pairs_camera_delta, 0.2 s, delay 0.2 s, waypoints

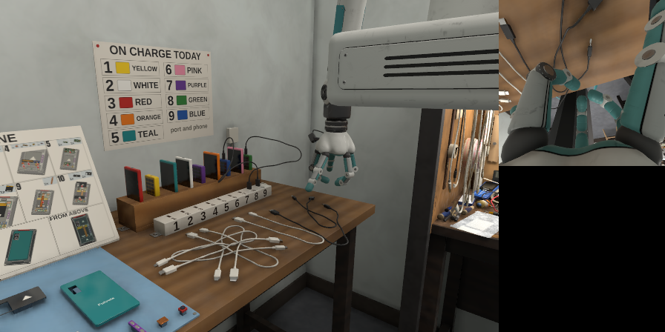R 235 50 934, 1 97 24, 90 10 -43, 20, tips 0 -18 132, 113 -36 129, 10 14 133, -11 15 132, -113 -37 129. Base. Camera 354, -1 -97 -23

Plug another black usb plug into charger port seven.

position x=-61 y=-18 z=-13 rotation rx=-0.5 ry=-24.3 rz=-5.8 grip=-1 thumb thumb_x=+0 thumb_y=+0 thumb_z=+0 index index_x=+0 index_y=-1 index_z=+0 middle middle_x=+0 middle_y=+0 middle_z=+0 ring ring_x=+0 ring_y=+0 ring_z=+0 little little_x=+1 little_y=+1 little_z=+1 | base forward=+0 left=+0 turn_left=+0.0
